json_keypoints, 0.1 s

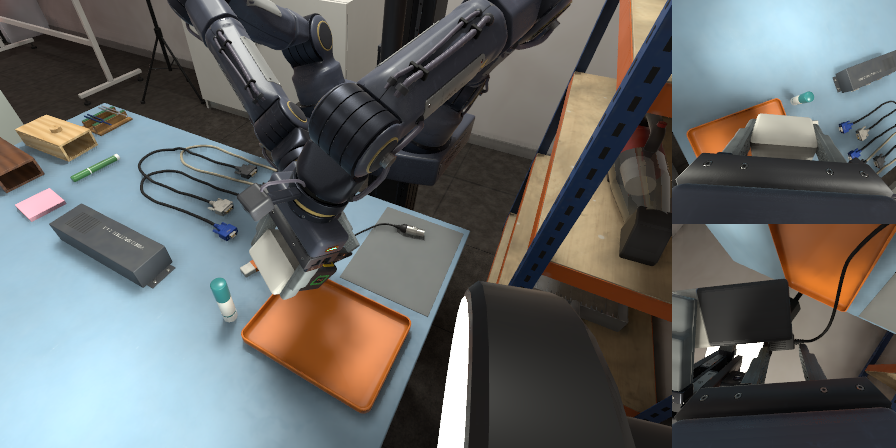R 563 237 174, 45 83 -34, -76 15 -64, 42. L 648 187 176, 27 -36 -89, -38 -89 25, 75. Camera 858 428 561, -59 -40 -71, -56 83 0
{"right": {"points": [508.4, 137.9, 214.9, 586.1, 232.2, 193.9, 539.0, 241.6, 154.2]}, "left": {"points": [615.4, 230.2, 283.6, 629.8, 144.5, 188.2, 665.5, 229.2, 164.7]}}

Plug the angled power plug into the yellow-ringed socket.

{"right": {"points": [509.6, 137.6, 214.8, 599.6, 229.5, 204.2, 527.5, 244.2, 144.3]}, "left": {"points": [615.4, 230.4, 285.9, 631.0, 149.5, 188.9, 662.8, 225.1, 167.9]}}
